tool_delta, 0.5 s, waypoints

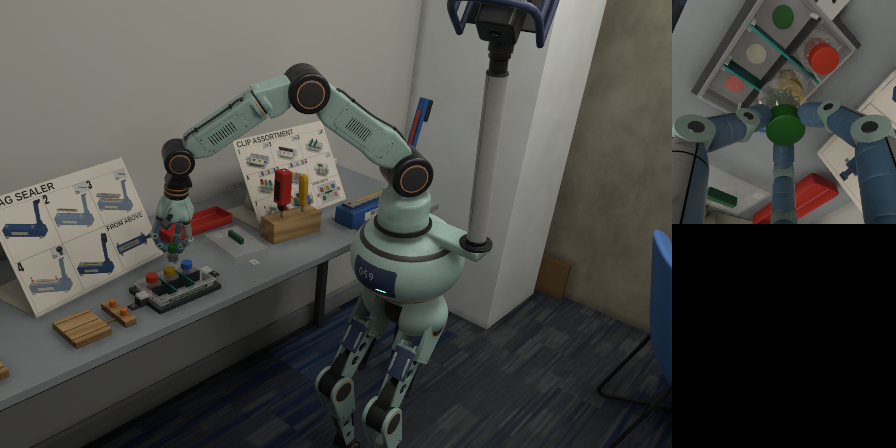R -357 786 1461, -9 99 8, -85 -12 52, 25, tips 0 -20 146, 18 10 146, -18 10 146. Base. Camera 920, 4 43 90, 100 -8 0

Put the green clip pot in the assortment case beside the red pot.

R561472517499500520485t500515493i480490489m520490489 B500500500
